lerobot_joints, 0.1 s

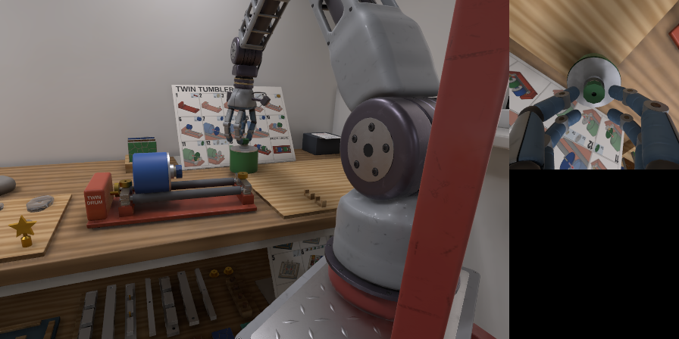R joints 29 33 91 3 53 -132, 834 -289 115, 7 1 -100, -20 98 0, 38, tips 18 -27 147, 18 27 147, -18 27 147, -18 -27 146. Torso joints 382. Base. Camera 205 420 290, 60 -75 -28, -78 -63 3
{"j1.pos": 29.1, "j2.pos": 33.5, "j3.pos": 90.7, "j4.pos": 3.3, "j5.pos": 52.9, "j6.pos": -132.4, "grip.pos": 30, "thumb_x.pos": 18.1, "thumb_y.pos": -26.9, "thumb_z.pos": 147.0, "index_x.pos": 18.4, "index_y.pos": 27.4, "index_z.pos": 147.0, "middle_x.pos": -18.4, "middle_y.pos": 26.5, "middle_z.pos": 146.8, "ring_x.pos": -18.4, "ring_y.pos": -27.1, "ring_z.pos": 146.4, "t1.pos": 382.1, "forward.pos": 0.0, "left.pos": 0.0, "turn_left.pos": 0.0}

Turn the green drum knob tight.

{"j1.pos": 29.1, "j2.pos": 33.5, "j3.pos": 90.7, "j4.pos": 4.4, "j5.pos": 54.3, "j6.pos": -157.0, "grip.pos": 30, "thumb_x.pos": 18.1, "thumb_y.pos": -26.9, "thumb_z.pos": 147.0, "index_x.pos": 18.4, "index_y.pos": 27.8, "index_z.pos": 146.9, "middle_x.pos": -18.4, "middle_y.pos": 26.8, "middle_z.pos": 146.9, "ring_x.pos": -18.4, "ring_y.pos": -27.2, "ring_z.pos": 146.4, "t1.pos": 382.1, "forward.pos": 0.0, "left.pos": 0.0, "turn_left.pos": 0.0}
